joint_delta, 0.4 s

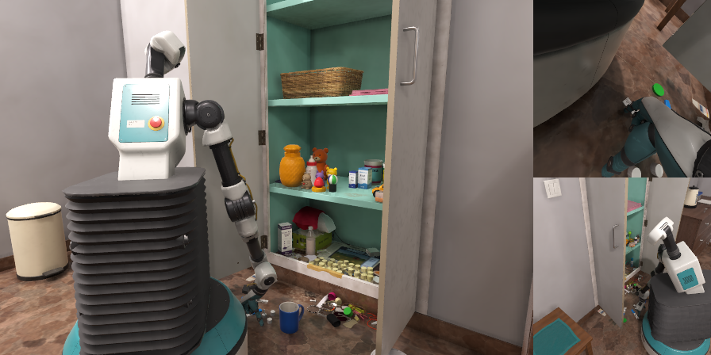R joints 25 16 31 81 -34 -111, 219 -306 23, -19 -10 -98, 71 67 -21, 70, tips 15 -12 123, 16 104 124, 6 43 75, -10 40 66, -22 39 60. Torso joints 15. Camera -1030 -253 860, 98 -10 -19, -11 -99 -2

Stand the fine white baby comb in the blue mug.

R522480511467532530501t500500500i499502499m500500500r500500500l500500500
